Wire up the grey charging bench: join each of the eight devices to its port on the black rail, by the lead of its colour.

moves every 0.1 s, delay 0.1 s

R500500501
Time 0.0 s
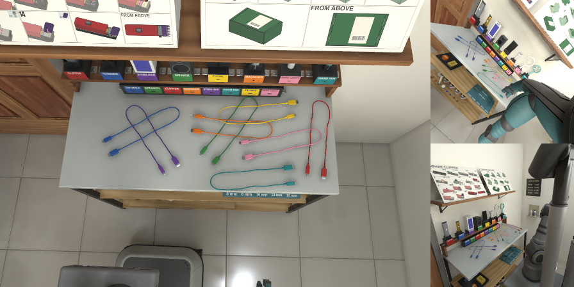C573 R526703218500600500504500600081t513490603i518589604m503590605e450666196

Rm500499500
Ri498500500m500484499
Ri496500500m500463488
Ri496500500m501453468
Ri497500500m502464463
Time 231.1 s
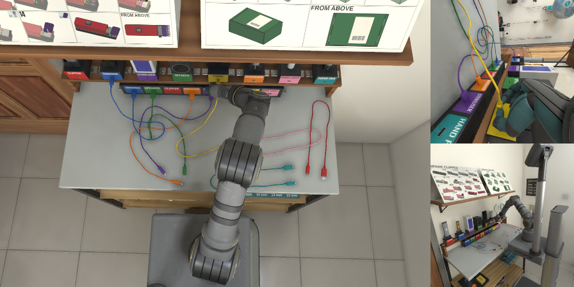C573 R502753378496574567401487507003t512528590i516549592m505538553e512667292

R500500502
R500500502
R501500503
R501499503
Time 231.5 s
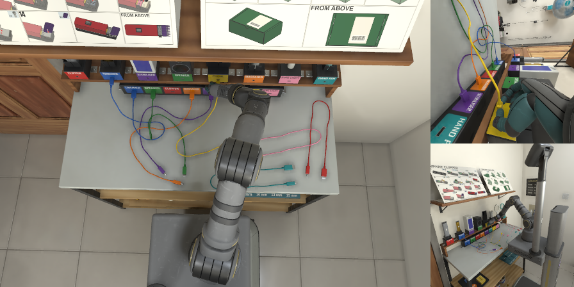C573 R502753379496574567401487507003t512528590i516549591m505538553e512668292

R501499504
R500500504t501508497i501491495
Rt500510496i501490494
Rt501511495i502488493
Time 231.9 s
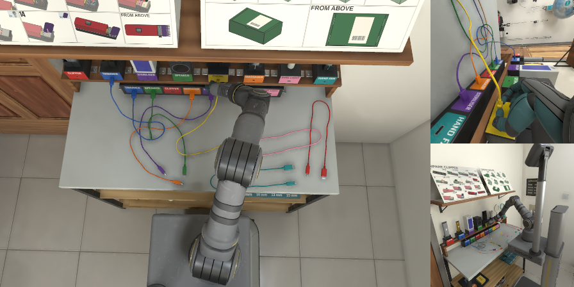C573 R502753379496574567401487507003t513528590i516549591m505538553e512668293

Rt501513494i502487492
Rt501515493i503485490
Rt502515492
hold
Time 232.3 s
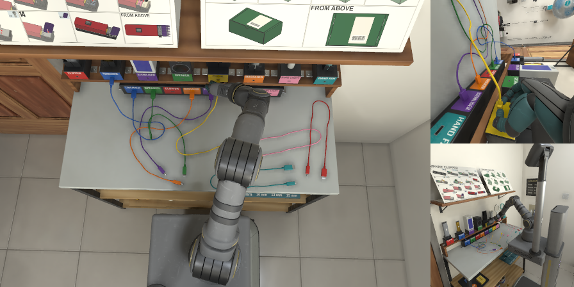C573 R502753379496574567401487507003t512528590i516549591m505538553e512668293

hold
hold
R501501502
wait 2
Rt502518491i503483488
Rt503522486i503479483
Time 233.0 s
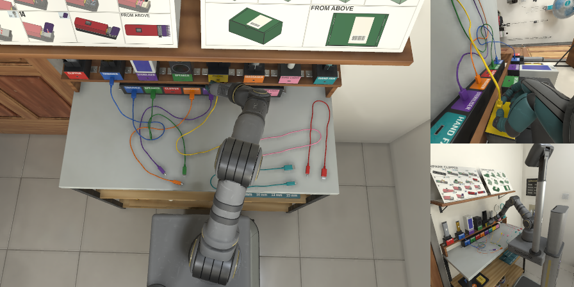C573 R502753379496574567401487507003t512528590i516549591m506538553e512668293

Rt504523485i504479482
R500500503499499500500t504524485i504478482
R502500503499492499500i504478482
R503501504499486497500
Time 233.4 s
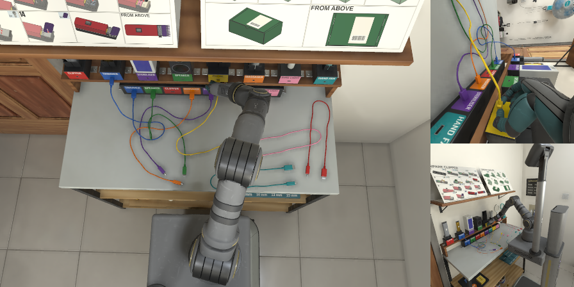C573 R502753379494574567401488504003t512528591i516548591m506538553e513669293

R503502504500488498500
R501502505500497499500
R497501505501514503500
R494501505500527506500
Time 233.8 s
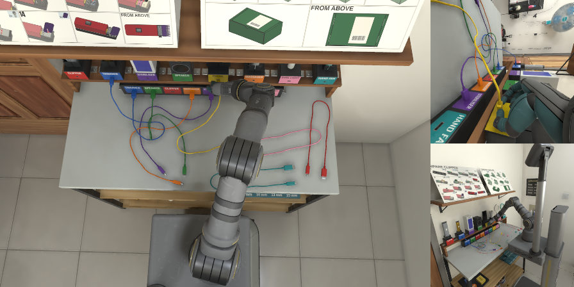C573 R502753380491574567401489500003t511528591i516548591m506538553e513670294

R496501504500524505500
R499501504499510502500
R503501504500488497500
R506501504500473494500
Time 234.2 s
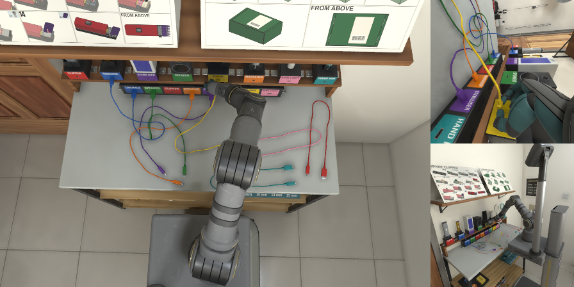C573 R501753380499574567402485515003t511528591i516548591m506538553e512667292

R506502504499476495500
R503502504499490498500
R498501504500512503500
R495501505500527506500
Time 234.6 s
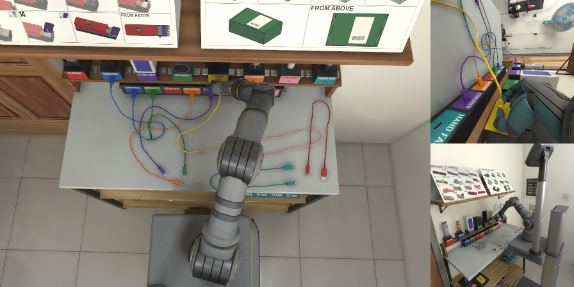C573 R502753380491574567401488500003t511528591i516548591m506538553e513670294

R496501504500525505500
R499501504499510501500
R503501505500488497500
R505501505500473494500
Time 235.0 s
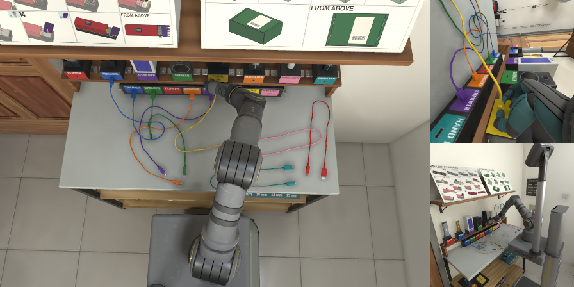C573 R501753380499574567402486515003t511528590i516548591m506538553e512667292

R505501505499476495500
R503502505499490498500
R498501506500512502500
R495501506500527506500
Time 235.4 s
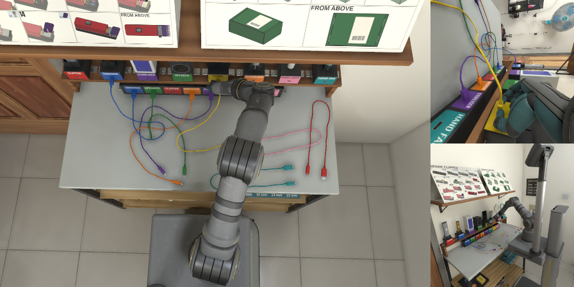C573 R502753380491574566401488500003t511528590i516548591m506538553e513670294

R496501506500524505500
R499502505
R502501505500496499500
R503501505499487497500
